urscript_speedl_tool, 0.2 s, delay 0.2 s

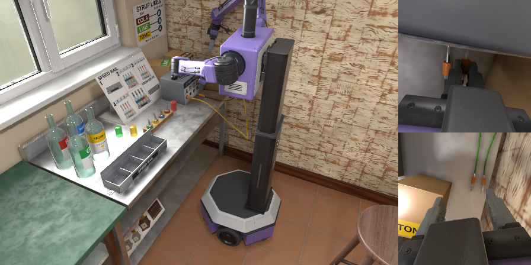R 81 724 2014, -17 98 3, 15 0 99, 70. L 12 903 1744, -20 88 43, 45 -31 84, 14. Base. Camera 1737, 0 59 81, 100 1 0

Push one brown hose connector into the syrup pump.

speedl(in_tool([0.000, 0.000, 0.000, 0.00, 0.00, 0.00]), a=5) # right
rq_move(65) # right
speedl(in_tool([0.030, -0.002, 0.010, 0.00, 0.00, 0.00]), a=5) # left
rq_move(255) # left
set_base([0.000, 0.000, 0.00])
